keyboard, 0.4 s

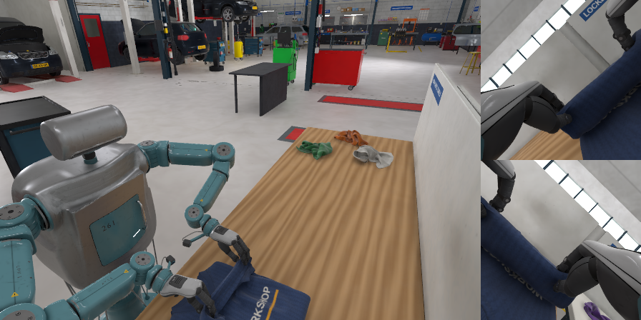R -103 695 467, 55 80 -24, 73 -60 -32, 4, tips 6 33 124, 21 48 125, 7 55 127. L -13 696 637, 51 80 -32, -68 60 42, 2, tips 21 -41 123, 20 -59 126, 7 -56 126. Base. Camera 1623, -1 45 89, 100 3 0

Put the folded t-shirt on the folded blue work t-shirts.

R> a21 f26 w11 k1 l2 x4 L> a22 f26 w11 k1 l2 x2
